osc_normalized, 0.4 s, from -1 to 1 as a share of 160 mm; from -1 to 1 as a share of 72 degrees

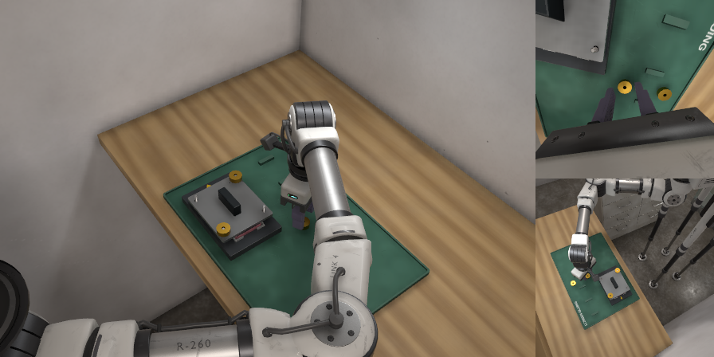R 727 205 42, 0 0 -100, 79 62 0, 35. Base. Camera 399 -345 819, 29 62 -73, 91 -41 1

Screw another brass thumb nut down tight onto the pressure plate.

[0.003, -0.005, -0.043, -0.001, 0.001, 0.003, 0.36, 0.000, 0.000, 0.000]
